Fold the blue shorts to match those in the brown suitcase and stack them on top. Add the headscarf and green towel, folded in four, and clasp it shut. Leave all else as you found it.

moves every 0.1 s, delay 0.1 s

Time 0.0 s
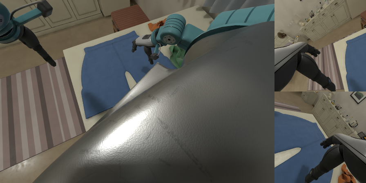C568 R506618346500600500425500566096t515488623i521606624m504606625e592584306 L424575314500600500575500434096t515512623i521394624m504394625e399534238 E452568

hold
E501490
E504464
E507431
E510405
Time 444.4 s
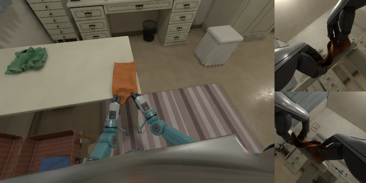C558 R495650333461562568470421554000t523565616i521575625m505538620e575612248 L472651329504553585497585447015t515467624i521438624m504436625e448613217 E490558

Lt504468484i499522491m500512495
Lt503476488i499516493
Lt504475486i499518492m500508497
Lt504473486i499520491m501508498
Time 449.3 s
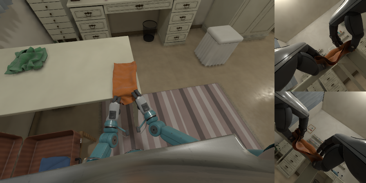C558 R496650335462554575475416548025t515526624i522567625m504565625e573612251 L472651329504553585497585447000t517458623i522444625m505447624e448613217 E490558

Rt500504500i500496500m500495500
Rt500504500i500496500m500495500
Rt500504500m500495500
Rt500504500i500496500m500495500
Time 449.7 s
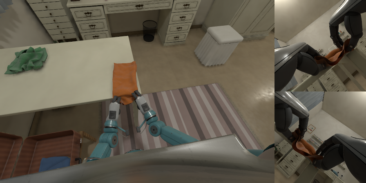C558 R496650335462554575475416548016t516530624i521562625m504560626e573612251 L472651329504553585497585447000t517458623i522444625m505447624e448613217 E490558

Rt499504500i500496500m500494500
Rt499504500i500496500m500494499
Rt500504500i500496500m500494499
Rt500504500i500496500m500494499
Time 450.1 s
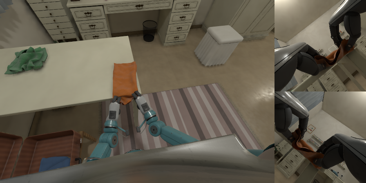C558 R496650335462554575475416548007t515534624i521558625m504555626e573612251 L472651329504553585497585447000t517458623i522444625m505447624e448613217 E490558

Rt500505500i500496500m500494499
Rt500505500i500495500m500499499
Rt500505500i500495500
Rt500505500i500495500
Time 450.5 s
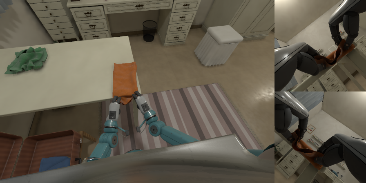C558 R496650335462554575475416548001t515538625i522554626m504555626e573612251 L472651329504553585497585447000t517458623i522444625m505447624e448613217 E490558

Rt500507500i499494499
R500501500t500508499i499493498
Rt500506499i499495499
Rt501517493i498486495m501493497
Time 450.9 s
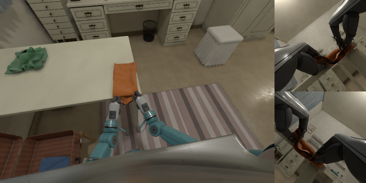C558 R496650335462554575475416548000t515540626i521552626m504555626e573612251 L472651330504553585497585447000t517458623i522444625m505447624e448613217 E490558

Rt503531485i497477490m501488494
Rt506542476i497470484m501484492
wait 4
R501499500499495500500 L500497500500504500500
R501496499499491500500 L499493499500508500500
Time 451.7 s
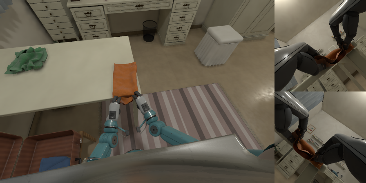C558 R496650335461554575475416548000t515541625i521551626m505554626e573612251 L472651329504553585497585447000t517458623i522444625m505447624e448613217 E490558

R502493500499489500500 L498492499499510500500
R501491500499489500500 L498492499499510500500
R501491500499488500500 L499491499499509500500
R501492499500488500500 L498491499500509500500
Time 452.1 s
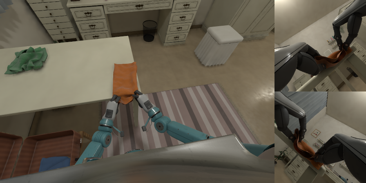C558 R496647334448556565466417544000t515541625i521551626m505552625e583608258 L472647329517554582489584447000t517458622i522444625m505447624e436613216 E490558

R502492500500489500500 L498492499500510500500
R502491500499490500500 L498491500499509500500
R501486501499492499500 L499486501498506500500
R500482501498495498500 L499481501498504500500
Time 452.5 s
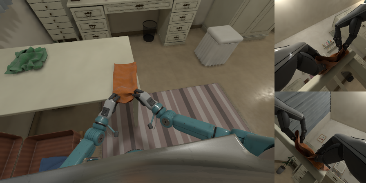C558 R496642334440557557459418539000t515541625i521551626m505552625e590604264 L472643329527555579482583448000t517458622i522444625m505447624e426612217 E490558

R500478501498498498500 L499477501497502501500
R499476501498500498500 L499476502496500501500
R499476502498500497500e500504483 L499475502496500501500
R499476502497500497500e492508477 L499475502497500502500
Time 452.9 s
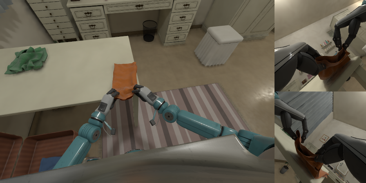C558 R496633335441561554455421541000t515541625i521551626m505552625e592604260 L471633329527560575480580444000t517458622i522444625m505447624e426611215 E490558

R498475501498500498500e480514468 L499475503497500502500
R498475501498500498500e466518461 L499475502496500501500
R500476502498500498500 L499476502496500501500
R500476501498500498500 L498475502497500501500
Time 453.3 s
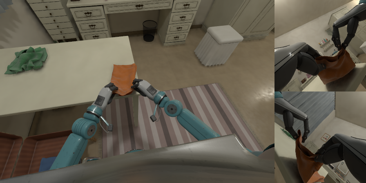C558 R496622335443564551453423544000t515541625i521551626m505552625e580610246 L471622330526564572478576439000t517458622i522444625m505447624e429612214 E490558

R500477502498502497500 L499475503497499501500e516503502
R499477503498503497500e474505492 L499475504497499501500e519503503
R499477504498503498500e483503500 L499476504498498501500e518502505
R499476505498504499500e485502503 L499476504498498501500e512501508
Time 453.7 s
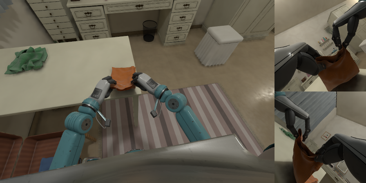C558 R496612336447568551451427547000t515541625i521551626m505552625e569613242 L470612331524568570478574436000t517458622i522444625m505447624e436613215 E490558

R498476504498504499500e484502504 L499476504498498500500e507501511
R498475504499504499500e485501506 L499476505499497500500e504501513
R498476505499504499500e487501508 L499476505499497501500e501501515
R499476505499504499500e489501511 L500476505498498501500e499501517
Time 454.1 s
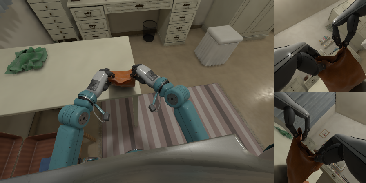C558 R495602338452570552453429552000t515541625i521551626m505552625e563613244 L470602333521570569480572433000t517458622i522444625m505447624e438613220 E490558

R498476504499504499500e490500513 L499475505498498500500e497500520
R498476504498504499500e491500515 L499475505498498500500e495500521
R498475504498504499500e492499518 L499476504498498501500e494499523
R498476504499504498500e493498520 L499476504498497501500e493498524
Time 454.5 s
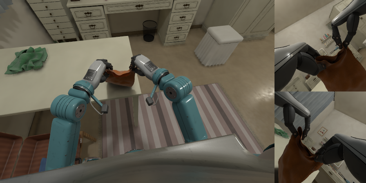C558 R495593340455572553455430556000t515541625i521551626m505552625e560613248 L469592335519571567482570431000t517458623i522444625m505447624e437613227 E490558

R498476504499504498500e495497522 L499476505e491496526
R498476504499504499500e495496525 L500476505499498500500e490495528
R499476505499504499500e496495527 L499476505498498501500e490493530
R499477504499504499500e496494527 L499477504498498501500e490492529
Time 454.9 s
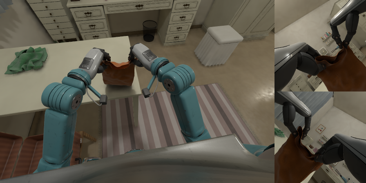C558 R494583342460574555457432560000t515541625i521551626m505552625e557612258 L469582337516573566484568429000t517458623i522444625m505447624e433612238 E490558

R499485502e498495517 L499486502e493494518
Re499498506 L500495500e498498506
L501499500500500500500e500500501
hold
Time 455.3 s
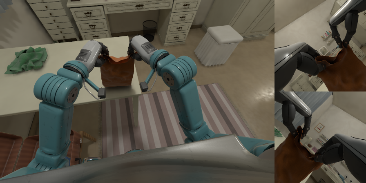C558 R494578342462574555458433562000t515541625i521551626m505552625e557610265 L468577338514574566484567427000t517458623i522444625m505447624e430609246 E490558

hold
hold
hold
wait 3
B492500509
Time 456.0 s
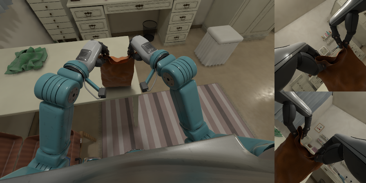C558 R494578342462574555458433561000t515541625i521551626m505552625e557610265 L469577338514574566484567427000t517458623i522444625m505447624e430609246 E490558

B478500525
R500499497500501500500 B465500540
R500498496 B460500545
B464500539
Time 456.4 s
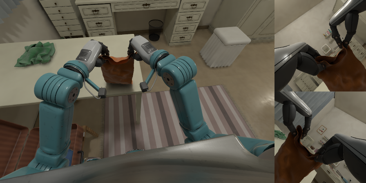C558 R494578342462574555459433562000t515541625i521551626m505552625e556610265 L469577338514574565484567427000t517458623i522444625m505447624e430609246 E490558

B479500524
B494500509
B503499506
B504499512
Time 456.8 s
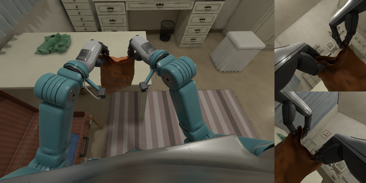C558 R494578343463574556459433562000t515541625i521551626m505552625e556611265 L469577338514574566484567428000t517458623i522444625m505447624e430609246 E490558

B504499520
B504498527
B505497535
B506497541
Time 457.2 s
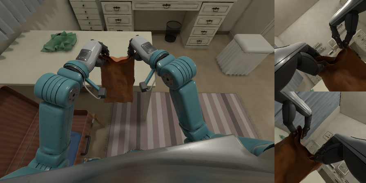C558 R494578343463574555459433562000t515541625i521551626m505552625e556611266 L469577338514574566484567428000t517458623i522444625m505447624e430609245 E490558

B506497547
B507497553
B508496558
B509496563
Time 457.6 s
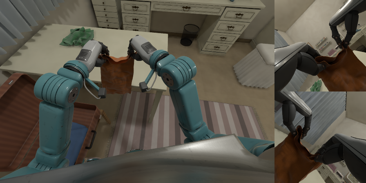C558 R494578343463574555459433562000t515541625i521551626m505552625e556611265 L469577338514574566484567428000t517458623i522444625m505447624e430609246 E490558

L500500500 B510496567
B511495571
B511495575
B511495577
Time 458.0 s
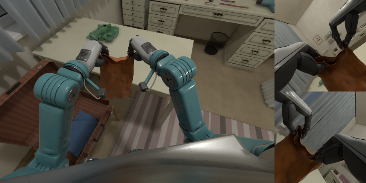C558 R494578343463574555459433562000t515541625i521551626m505552625e556611265 L469577338514574566484567428000t517458623i522444625m505447624e430609246 E490558

B511495579
R500500500500499500500 B512495581
B512495582
B512495582
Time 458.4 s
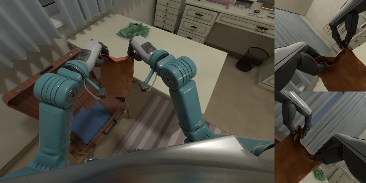C558 R494578343462574555459433562000t514541625i521551626m505552625e556610265 L469577338514574566484567428000t516458623i522444625m505447624e430609246 E490558

B512495582
B512495581
B512495579
B511495577
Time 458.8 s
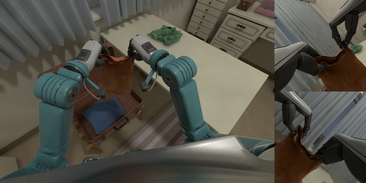C558 R494578343462574555459433562000t514541625i521550626m505552625e555610267 L469577338514574565484567427000t516458623i522444625m505447624e430609244 E490558

B511495574
B510495570
B510495567
Rt507540477 B509496563
